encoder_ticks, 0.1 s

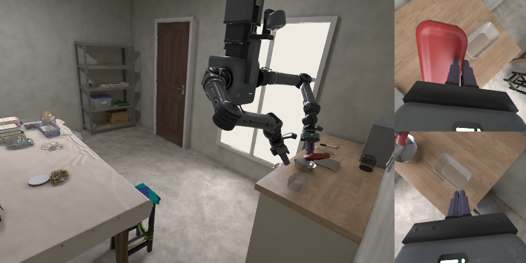R joints 69 40 -96 120 -43 -35 -81, 427 -31 299, 37 43 -83, 76 -65 1, 2. L joints 93 64 -124 117 -27 -11 -97, 464 222 296, 35 -42 -84, -76 -65 0, 11. Torso joints 624. Base. Camera 791 -1130 814, -64 68 -34, 70 71 8
2836,2508,951,3410,1560,1646,1130,2,3103,2774,634,3380,1745,1928,941,11,624,0,0,2048

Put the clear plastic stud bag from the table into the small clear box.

2851,2472,948,3363,1553,1704,1051,0,3103,2774,634,3380,1744,1928,941,0,624,0,0,2048
